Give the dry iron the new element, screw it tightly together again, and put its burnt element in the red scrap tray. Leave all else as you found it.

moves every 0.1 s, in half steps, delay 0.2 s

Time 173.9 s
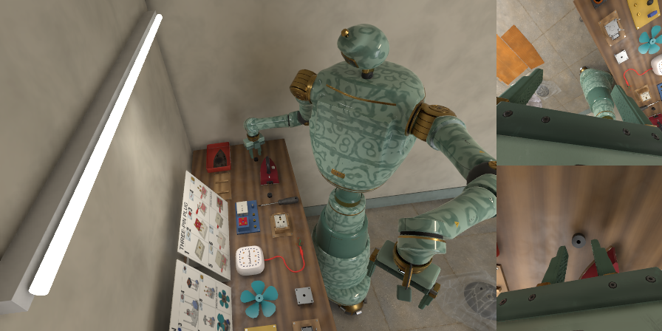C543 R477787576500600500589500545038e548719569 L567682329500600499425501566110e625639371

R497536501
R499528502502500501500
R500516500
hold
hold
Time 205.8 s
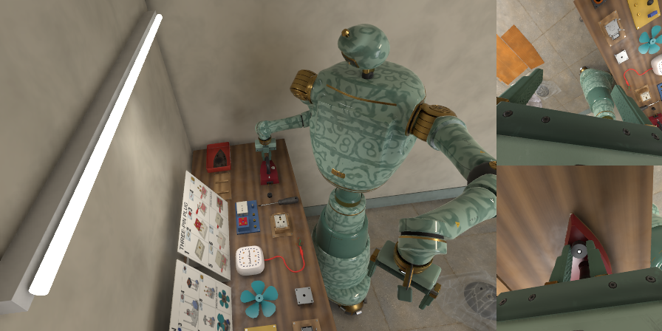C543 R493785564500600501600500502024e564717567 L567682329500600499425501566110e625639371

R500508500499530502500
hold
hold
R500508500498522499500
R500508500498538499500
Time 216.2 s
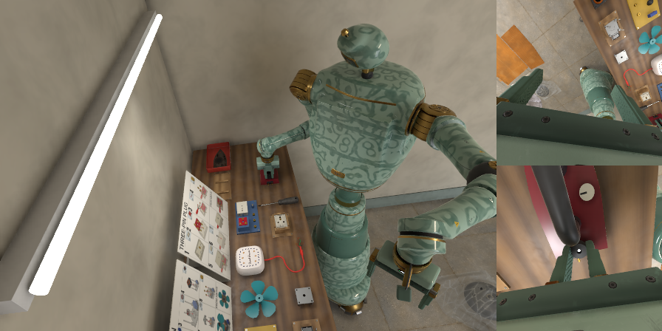C543 R495784528500600500596500472022e563724551 L567682329500600499425501566110e625639371

R501498498500566500500e500500500
R501498498500516500511
R501498498500458500500
R500498500500412500500
R499500504500390500500
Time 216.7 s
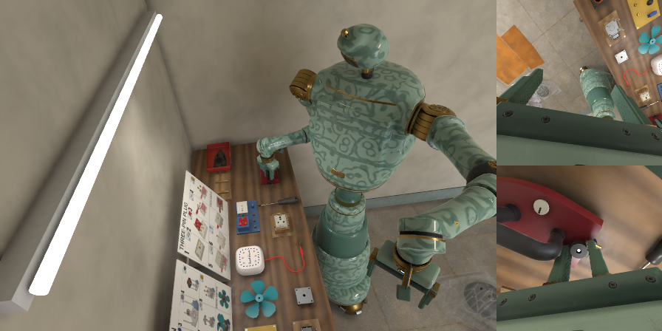C543 R495784528501600500575500434033e562723553 L567682329500600499425501566110e625639371

R499500504499388497500
R499498502499388497500
R500498500499388497500e443466568
R500498500499388497500
R500500500499394497500
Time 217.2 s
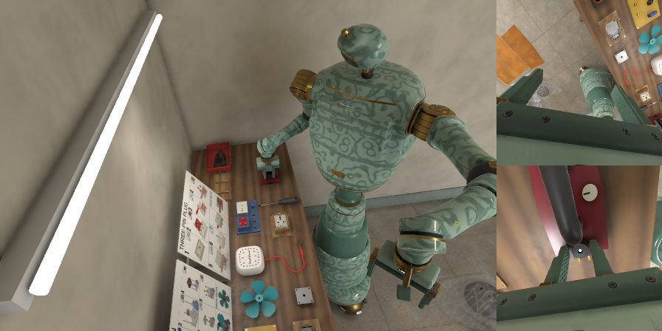C543 R495784528500600501596500527033e549715575 L567682329500600499425501566110e625639371

R499500502498434499500e464476529
R499500502500484500479
R501498498499544502500
R501498498499588502500e554532458
R501498496499610502500
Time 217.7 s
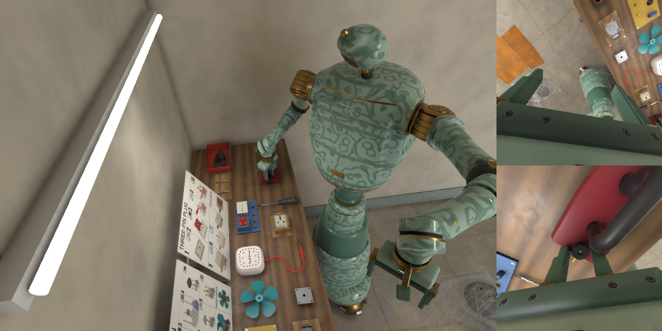C543 R495784529500600501567499574023e543711580 L567682329500600499425501566110e625639371

R501498496499614502500
R500500496499616502500e560536424
R500500496499616502500
R500500496500616504500
R500500496500608504500
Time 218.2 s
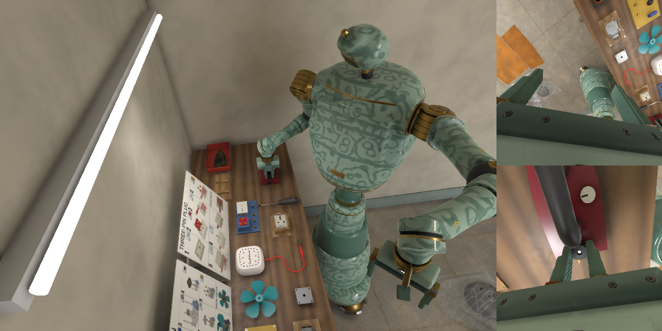C543 R495784528501600500599499484023e558721562 L567682329500600499425501566110e625639371

R500500496499568502500
R499500497499520502511
R499500497499460502500e492492527
R499498502500414500500
R499498502498392499500
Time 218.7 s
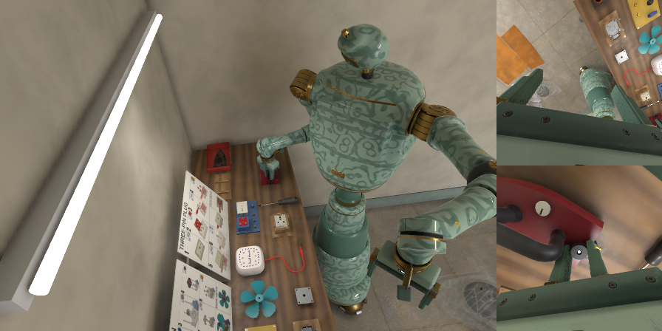C543 R495784528500600500580500441034e562723554 L567682329500600499425501566110e625639371

R499500504499388497500
R499500502501388498500e447468574
R500498500501388498500
R500498500499386497500e441462561
R499498502499396497500
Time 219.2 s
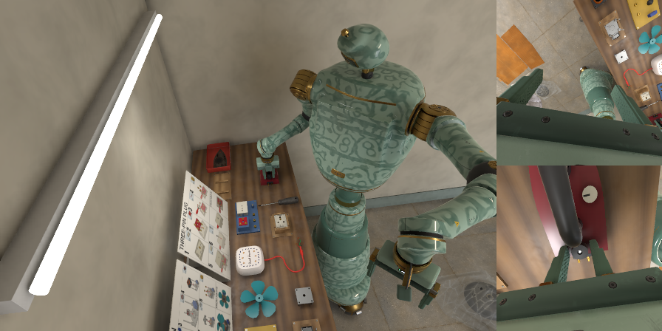C543 R495784528500600501596500528034e549715575 L567682329500600499425501566110e625639371

R499500502498434499500
R500500500498484499479
R500498500500544500500e528516481
R500498500499590502500
R501498498499610502500e564538443
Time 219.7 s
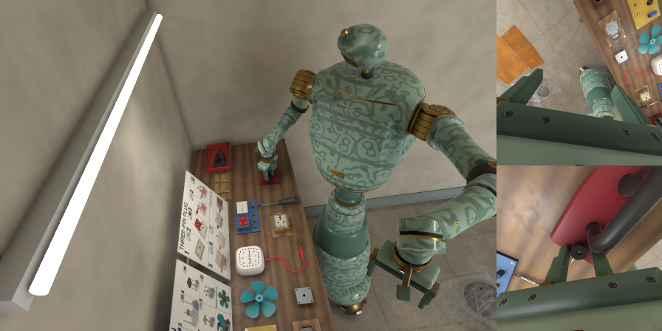C543 R495784528500600500567500574023e543711580 L567682329500600499425501566110e625639371

R501498498499612502500
R501500498501614503500e559538426
R501500498501614503500
R500500496501614503500
R500500496499606502500
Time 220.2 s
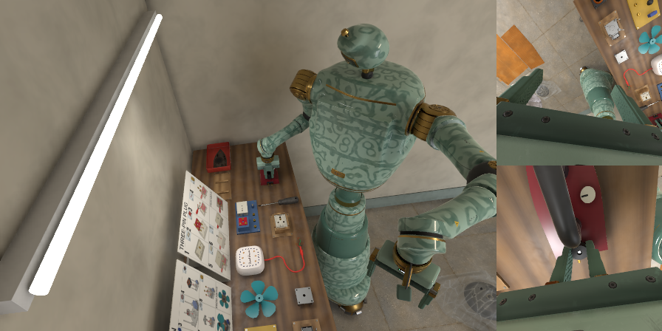C543 R495784528500600500599500484023e558721563 L567682329500600499425501566110e625639371

R500500496499568502500e527514439
R499500497499518502511
R499500497499458502500
R497500501500412500500
R499498502500390500500
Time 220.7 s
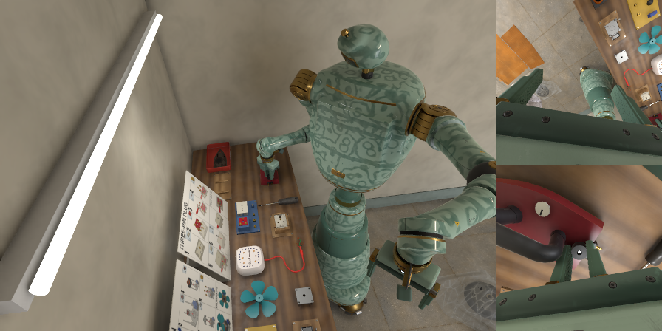C543 R495784528501600500575499434034e562723554 L567682329500600499425501566110e625639371

R499498504498386499500
R499498502499386497500e447466574
R500500500499388497500
R500500500498388499500
R499498502499396497500e441464551
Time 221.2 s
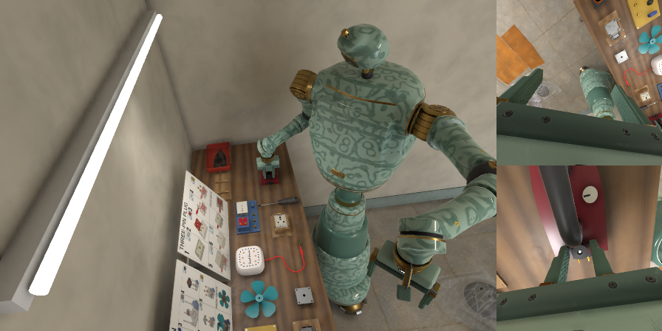C543 R495784528500600500592500538034e549715575 L567682329500600499425501566110e625639371

R499498502501434498500
R500498500500484500479
R501498498499544502500
R501500498499590502500e553532460
R501500498499610502500
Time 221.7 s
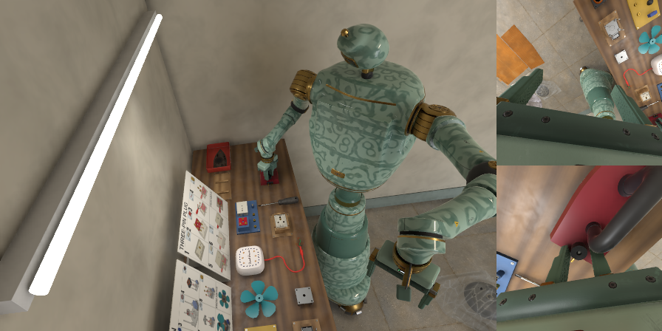C543 R495784529500600501573499569023e543711580 L567682329500600499425501566110e625639371

R501500498499614502500e564538432
R501500498499614502500
R499500497499616502500
R500500496499616502500e548532411
R500500496501608503500
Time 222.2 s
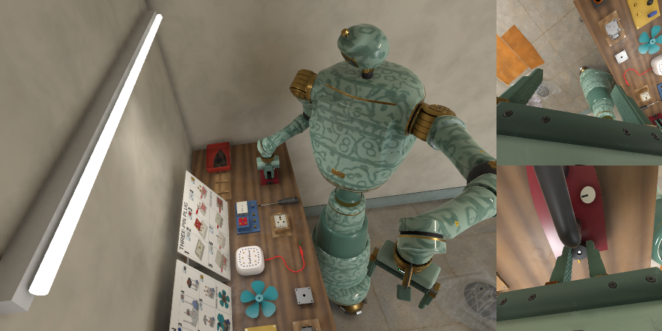C543 R495784528500600500599500484023e558720563 L567682329500600499425501566110e625639371

R501500496501568503500
R499500497499518502511
R498500499499460502500
R497500501500414500500
R499500502501392498500
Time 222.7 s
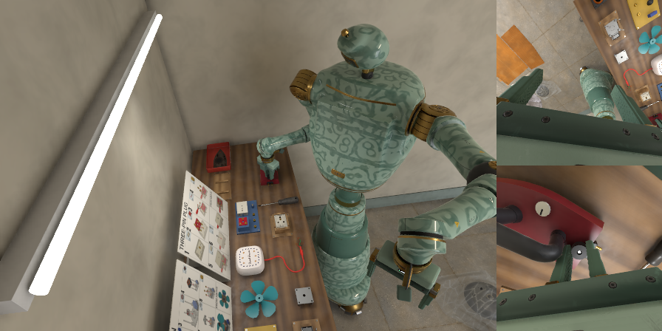C543 R495784528500600500575500434034e562723554 L567682329500600499425501566110e625639371

R499498502499386497500e451470580
R499498502498386499500
R500498500498386499500
R500500500499388497500e439462561
R499500502499396497500
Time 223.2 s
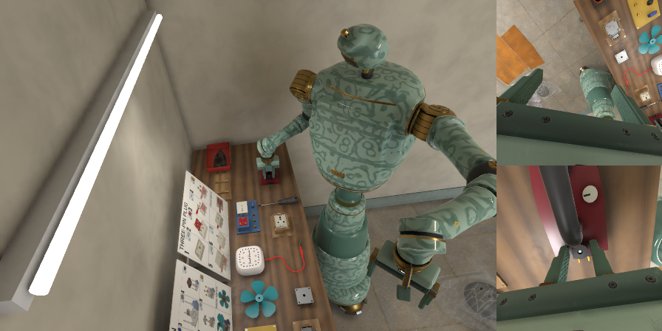C543 R495784528500600500593500538034e548715576 L567682329500600499425501566110e625639371

R499498502501434498500
R500498500500476500500
hold
hold
hold
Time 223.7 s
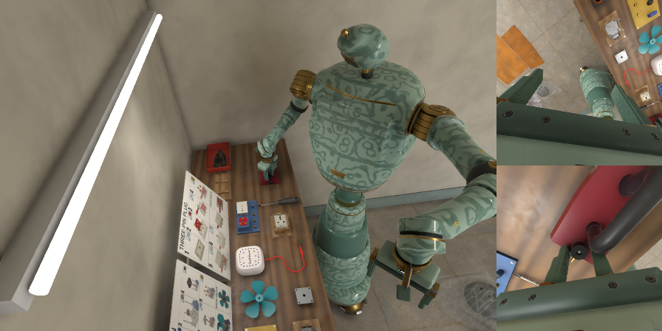C543 R495784528500600500562500578034e540710582 L567682329500600499425501566110e625639371

hold
hold
R500500500500546500479e532518478
R500500500499594502500
R503500499499612502500e566540443
R501500498501612503500
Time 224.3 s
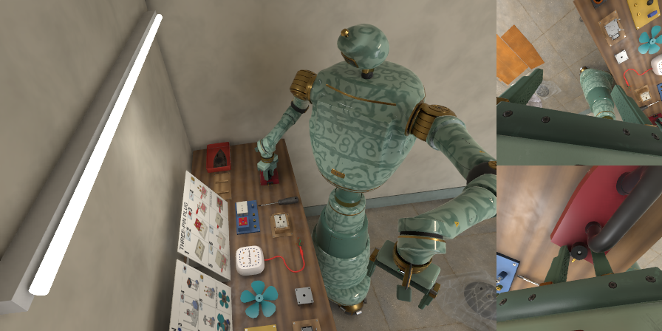C543 R495784528500600500579500562023e546713578 L567682329500600499425501566110e625639371

R501500498501612503500
R501500498499614502500e553532419
R499500497499614502500
R500500496501606503500
R499500497501566503500
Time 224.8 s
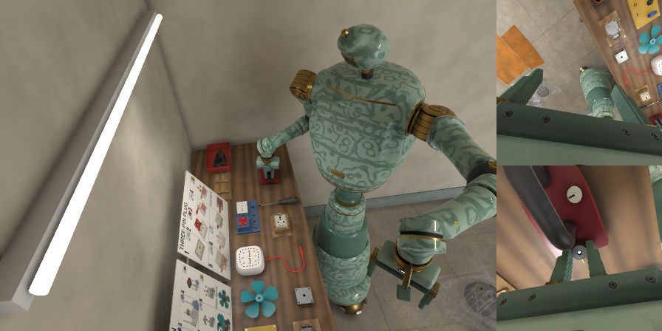C543 R495784528501600500593499463023e560722558 L567682329500600499425501566110e625639371

R499500497501518503511
R499500497499458502500
R498500499500410500500e471482566
R497500501500388500500
R499500502500386500500
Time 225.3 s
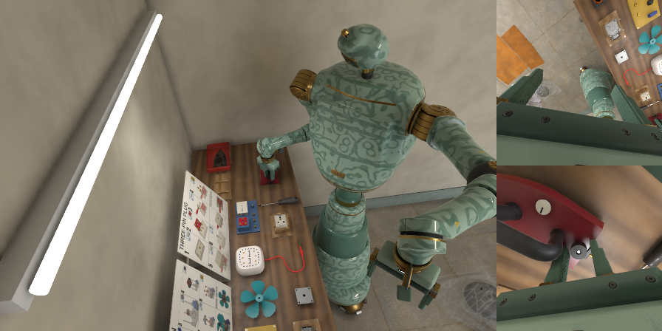C543 R495784528500600500590500456034e560722559 L567682329500600500425501566110e625639371

R500498500499388497500e444466575
R500498500499388497500
R500498500499388497500e438462558
R500498500499396497500
R500500500500434500500
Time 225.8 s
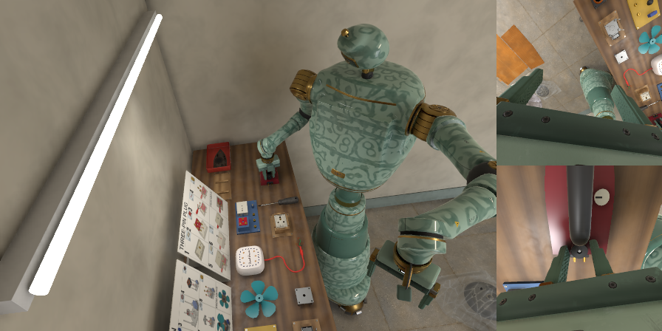C543 R496784528500600501588500547034e545713578 L567682329500600499425501566110e625639371

R500500500500482500479
R500498500500542500500e528518481
R500498500499590502500
R500498500499610502500e565538445
R500500500499614502500
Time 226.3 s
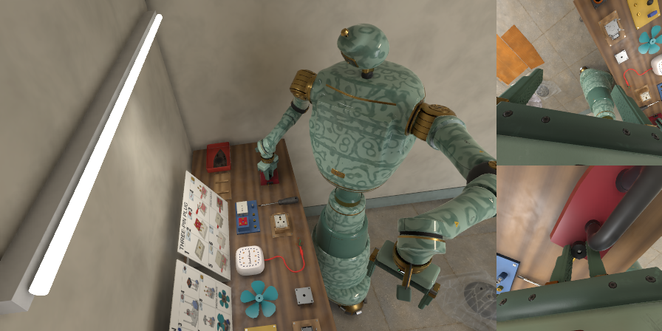C543 R496785528500600500579499562023e545713578 L567682329500600499425501566110e625639371

R500500500499612502500
R500500500500612504500e556532423
R500500500500614504500
R502500501501606503500
R502500501501566503500
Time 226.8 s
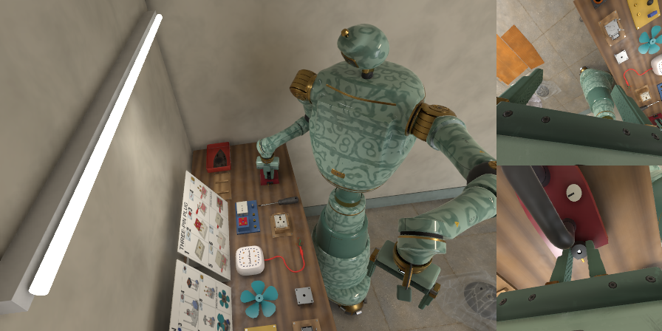C543 R495784528501600500593499463022e560722558 L567682329500600499425501566110e625639371

R502500501501516503511
R500500500500456500500
R500498500500410500500
R499498502500390500500e459472581
R499500502498386499500
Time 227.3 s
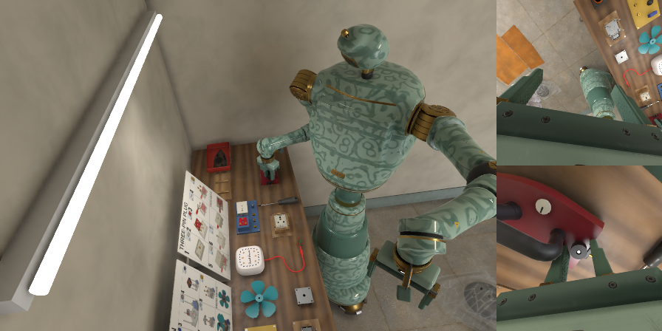C543 R495784528500600500590500456033e559722560 L567682329500600499425501566110e625639371

R500500500499386497500
R500498500501388498500e442466566
R500498500498388499500
R500500500499396497500
R500500500501434498500e462478527
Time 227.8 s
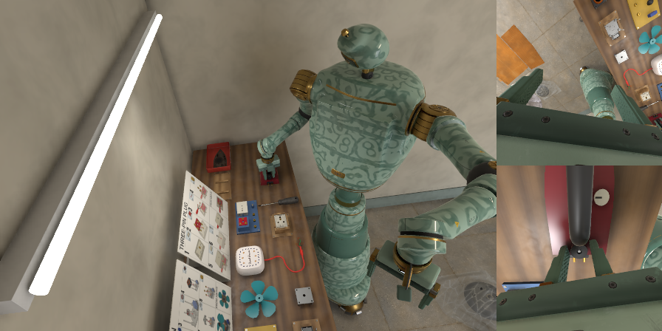C543 R496784528500600501588500548033e545713579 L567682329500600499425501566110e625639371

R500498500500484500479
R500498500497544501500
R500500500499590502500e553530460
R500500500499610502500
R500500500499614502500e565540434
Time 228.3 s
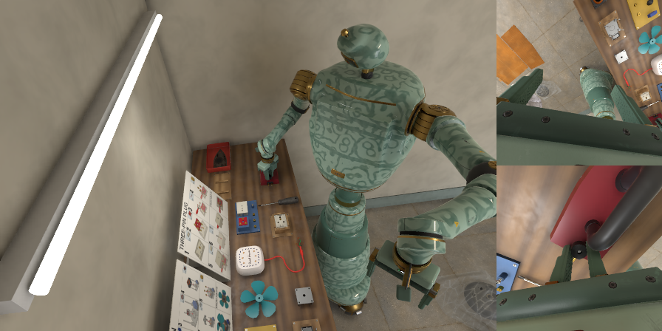C543 R496785528500600500579500562023e545713578 L567682329500600499425501566110e625639371

R500500500499614502500
R500500500501612503500
R500500500501612503500e548528416
R500500500501606503500
R501500498501568503500
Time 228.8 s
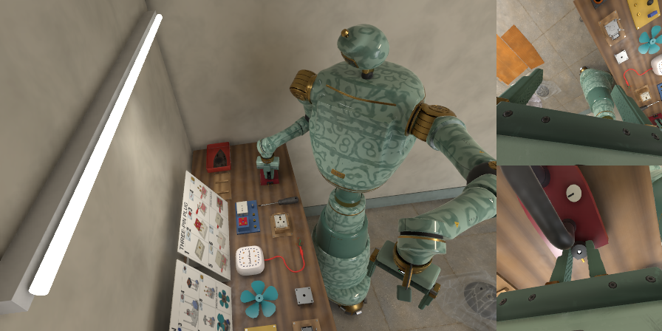C543 R495784528501600500593499463023e560722559 L567682329500600499425501566110e625639371

R500500500499516502511
R500500500499456502500
R500500500500410500500
R500498500500390500500
R499498502500388500500e452470578
